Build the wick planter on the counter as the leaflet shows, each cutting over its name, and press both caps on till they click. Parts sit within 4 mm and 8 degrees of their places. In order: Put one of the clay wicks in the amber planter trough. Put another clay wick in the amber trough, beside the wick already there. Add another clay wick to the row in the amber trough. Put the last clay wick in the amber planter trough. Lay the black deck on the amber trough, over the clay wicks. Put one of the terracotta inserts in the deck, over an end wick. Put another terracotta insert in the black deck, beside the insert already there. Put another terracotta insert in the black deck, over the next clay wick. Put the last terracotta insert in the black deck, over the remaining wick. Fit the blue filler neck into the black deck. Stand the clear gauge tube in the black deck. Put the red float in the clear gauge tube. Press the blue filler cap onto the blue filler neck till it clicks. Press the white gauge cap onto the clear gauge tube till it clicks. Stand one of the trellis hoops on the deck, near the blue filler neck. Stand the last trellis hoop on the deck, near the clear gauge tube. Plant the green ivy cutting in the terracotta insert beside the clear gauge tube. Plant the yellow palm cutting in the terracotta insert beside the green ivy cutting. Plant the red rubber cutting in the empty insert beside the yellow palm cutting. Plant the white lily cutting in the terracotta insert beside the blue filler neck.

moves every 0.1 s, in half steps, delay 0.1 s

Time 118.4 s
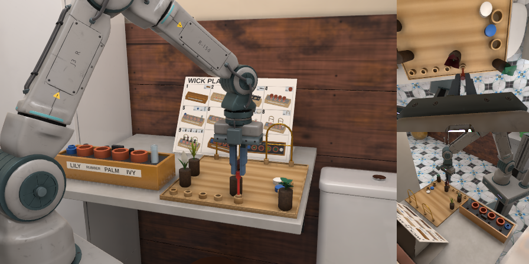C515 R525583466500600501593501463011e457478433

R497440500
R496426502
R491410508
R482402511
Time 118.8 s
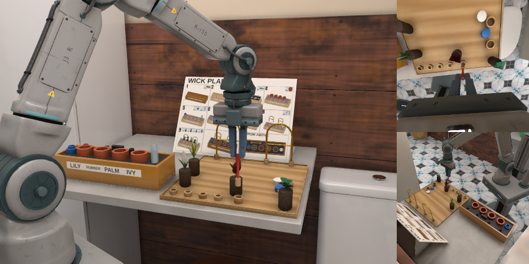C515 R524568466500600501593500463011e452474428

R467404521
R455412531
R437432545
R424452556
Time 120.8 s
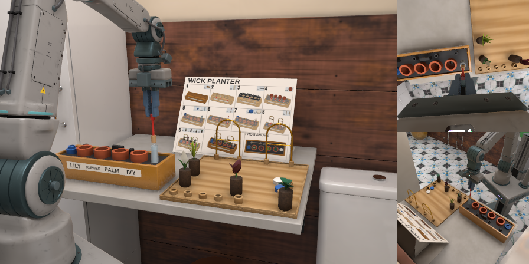C515 R468554505499600500592501461011e433470428

hold
hold
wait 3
R501508498
R501516498499500502500
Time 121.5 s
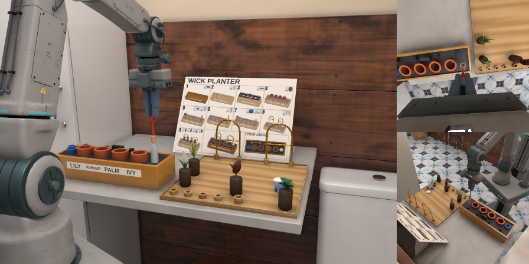C515 R468555505499600500592501461011e433470428

R500520500
R502522501
R500532500
R500542500
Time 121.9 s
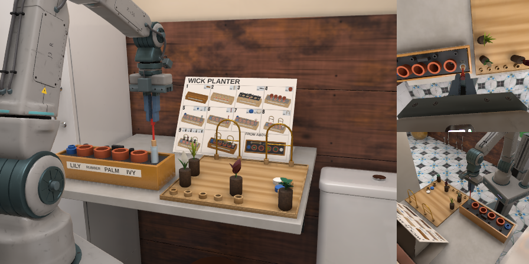C515 R468559505498600499592501461011e434471431

R500546500
R501548498
R501546498
R498544499
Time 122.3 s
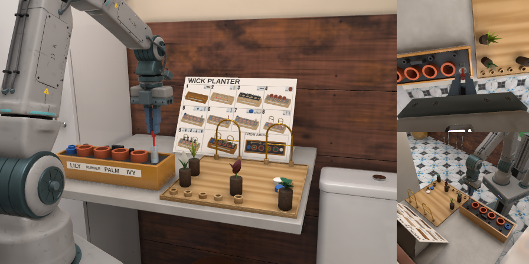C515 R468569505498600499592501461011e435473434

R500534500
R500522500
R500510500
hold
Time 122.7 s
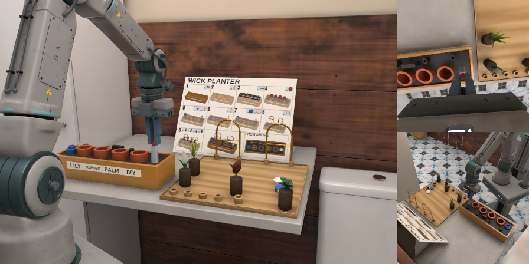C515 R468575505498600499592501461011e436474436

hold
hold
R500500500500500500513
hold
hold
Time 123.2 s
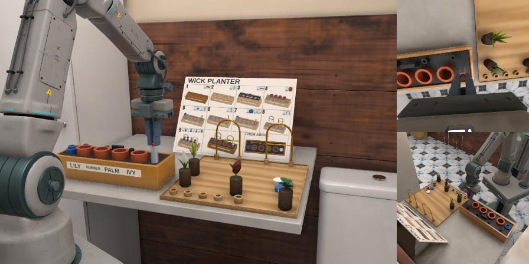C515 R468576505498600500592501461024e436474436

hold
R501490498
R504472498
R526462492
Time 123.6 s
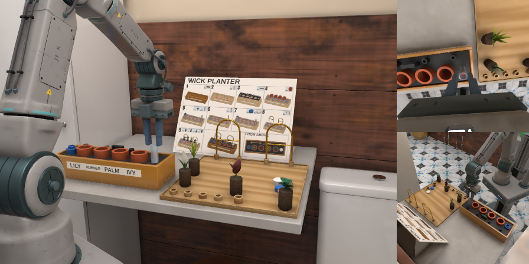C515 R468574505498600499592501461024e436473435

R559468484500502500500e508498493
R588484475500504500523
R599500473
R603510471500502500500
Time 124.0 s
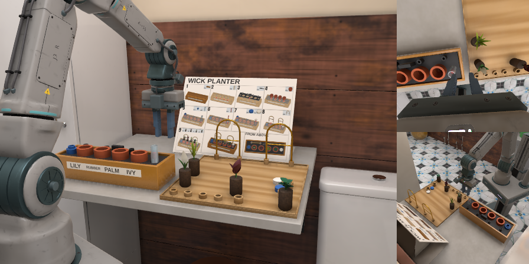C515 R481569501498600500591501459047e440474435

R604518470500504500500
R603522471501504498500
R603524471
R603524471501502498500
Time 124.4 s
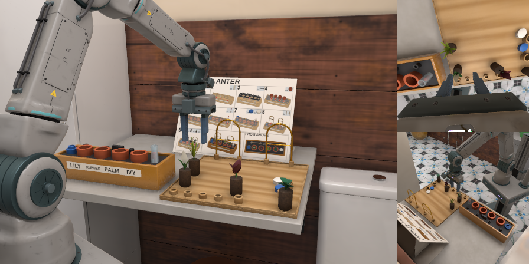C515 R500572496498600500591502457047e447477438

R603526471501504498500
R600528472
R599528473500502500500
R599530473500502500500
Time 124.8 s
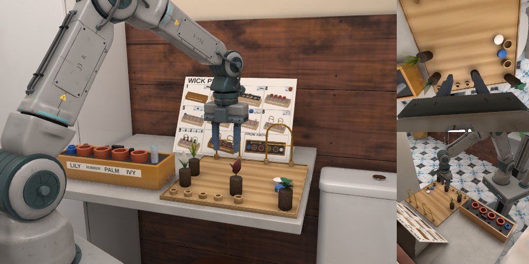C515 R524578490499600501590502456047e462485442

R600534472501504498500
R597538472
R593542474501502498500
R580548479501502498500
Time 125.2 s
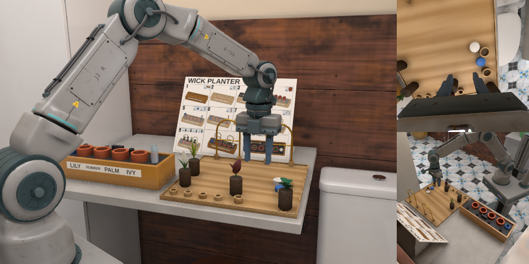C515 R545585484499600502589502454047e476495444

R556552484
R530544493e523532512
R510530497
R500518500
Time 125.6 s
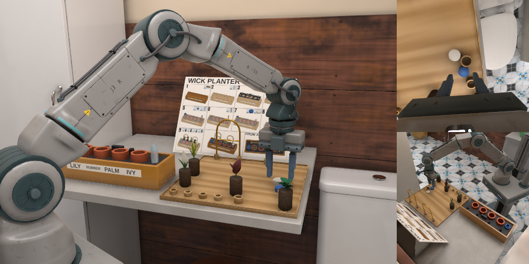C515 R555595481499600502588502453047e483502446

R500508500
R500504500
hold
hold
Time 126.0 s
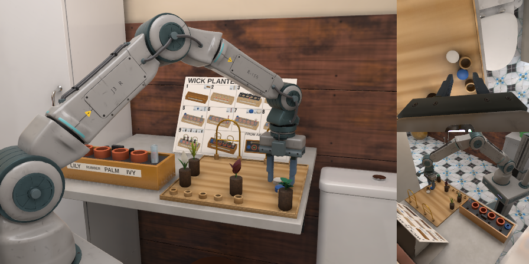C515 R555597481500600502588502453047e483503446

hold
hold
R500500500
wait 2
R500516500500502500500
R500528500
R500530500
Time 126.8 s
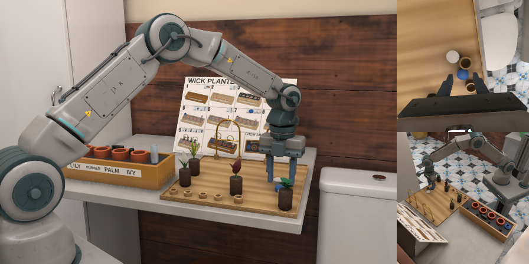C515 R555599481500600502588502452047e483504447

R500520500
hold
hold
R500500500500500500460
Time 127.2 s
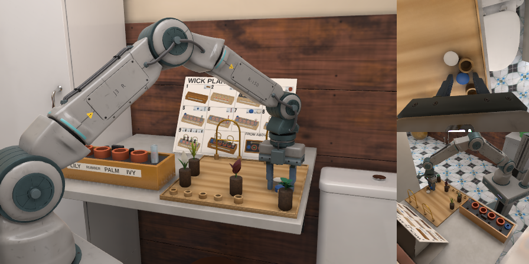C515 R555603481499600502588502452047e484505447

R500500500500500500460
R500500500500500500460
R500500500500500500490
R500500500500500500490
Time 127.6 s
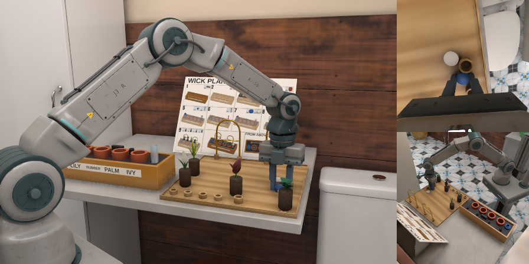C515 R555603481499600502588502452030e484505447

R500500500500500500490
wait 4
R498480499
R494456501
R478430506500496500500
R459420515500490500500
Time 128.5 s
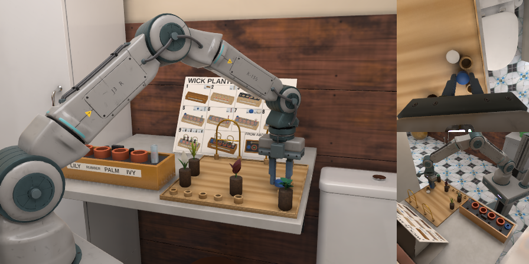C515 R553595482500600502588501453030e481501446

R435422521500484500500
R418434527499482502500
R406448530499480502500
R400458531499478502500
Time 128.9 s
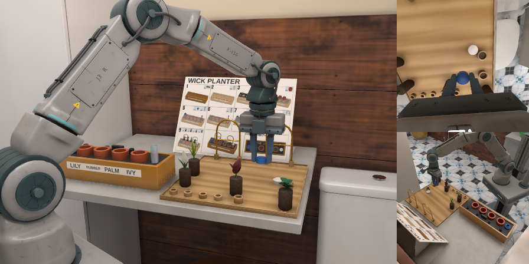C515 R537581487500600502594501465030e469489443

R396466533500476500500
R395472535500476500500
R395478535499478502500
R394482533499478502500
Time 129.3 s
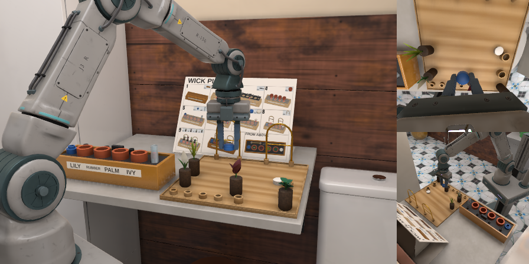C515 R515574494500600502598501481030e456481439

R392486535500476500500
R392488535500476500500
R392490535500476500500
R394492533500476500500
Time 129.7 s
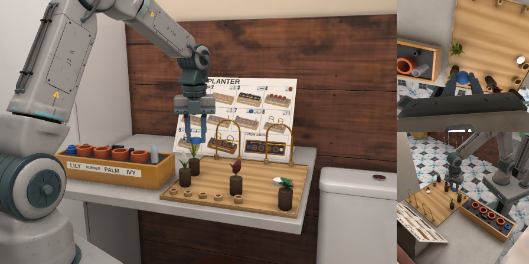C515 R493572501500600501600500498030e446476436

R391494534500476500500
R392496535499476502500
R392496535499476502500
R392498535500476500500
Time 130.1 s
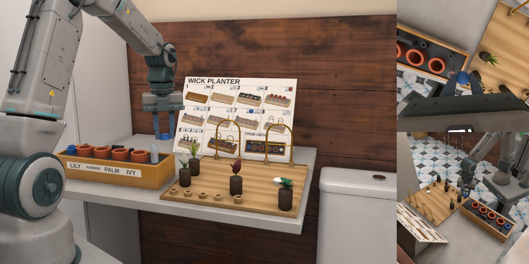C515 R470571508500600501599500516030e439474436

R391498534502476501500
R392498535502476501500
R392498535500476500500
R391500537500476500500
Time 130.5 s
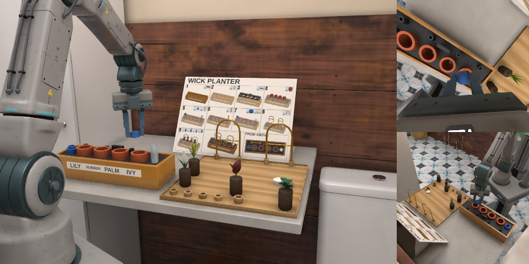C515 R447570515500600501595500533030e433474437

R391502537500476500500
R392502535500476500500e467510525
R394504533500476500500
R391506534500478500500
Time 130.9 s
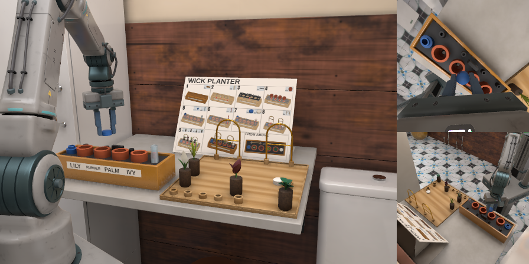C515 R425571522500600501587500549030e426476442

R392510535500478500500
R396514533500478500500
R415522527500480500500
R439530519502486501500
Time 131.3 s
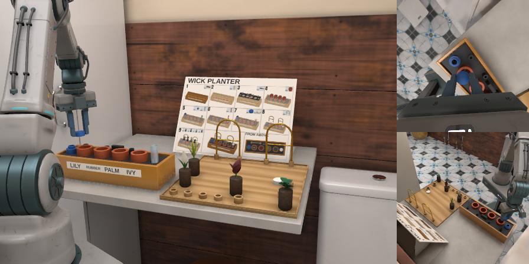C515 R404574529500600500579500561030e420480450

R467530511502492501500
R488522503
R500512500
R501506498
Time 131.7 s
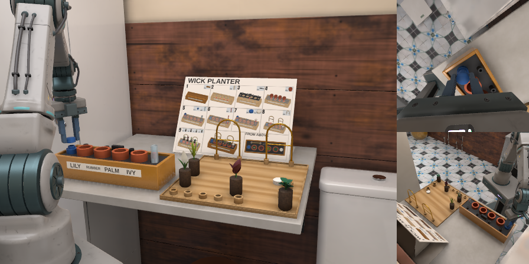C515 R399579530500600501577500564030e419482453

R501504498
hold
hold
hold
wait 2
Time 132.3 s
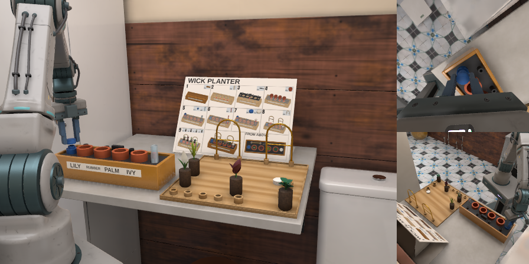C515 R400579530500600501577500564030e419482453

hold
R500506500
R500514500499500502500
R502516501
R502512501
R500510500
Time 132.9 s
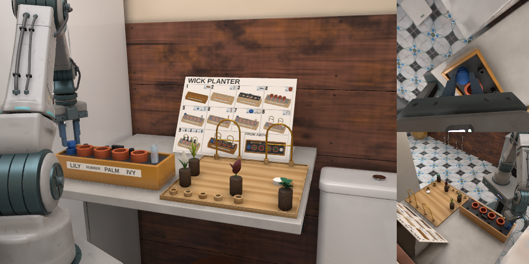C515 R400582530499600500577501564030e419483455

R500510500
R500506500
hold
hold
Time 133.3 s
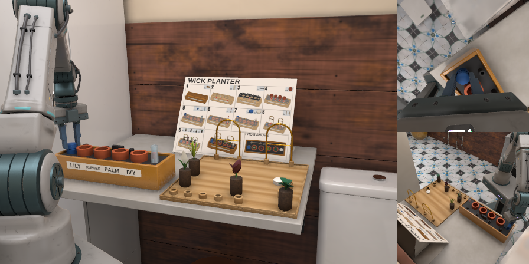C515 R400583530499600501577500564030e419484455

R500506500
R500510500
hold
R500512500
R500512500
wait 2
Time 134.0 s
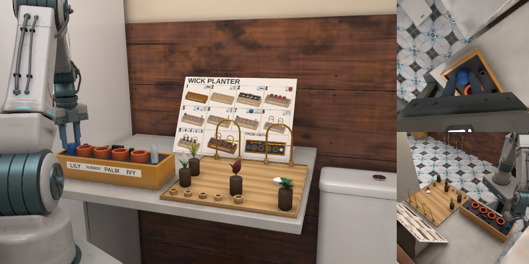C515 R400583530499600501577501564030e419484455

hold
hold
R500510500
R500506500
R500504500
R500502500500500500511
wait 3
